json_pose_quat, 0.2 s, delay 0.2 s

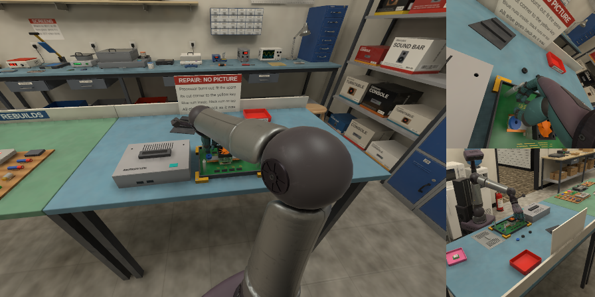R 556 -57 908, 0 0 -100, 82 -57 0, 18, tips 15 34 123, 24 67 125, 6 67 125, -10 40 66, -21 39 59. Base. Head -24 37. Camera 21 118 1341, 73 -32 -60, -41 -91 0
{"arm": {"position": [0.556, -0.057, 0.908], "rotation": [0.002, -0.886, -0.463, 0.001], "gripper": 0.018, "thumb": [0.015, 0.034, 0.123], "index": [0.024, 0.067, 0.125], "middle": [0.006, 0.067, 0.125], "ring": [-0.010, 0.040, 0.066], "little": [-0.021, 0.039, 0.059]}, "base": [0.000, 0.000, 0.000], "head": [-0.419, 0.649]}

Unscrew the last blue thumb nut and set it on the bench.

{"arm": {"position": [0.549, -0.045, 0.907], "rotation": [-0.002, -0.909, -0.417, -0.001], "gripper": 0.026, "thumb": [0.018, 0.026, 0.125]}}
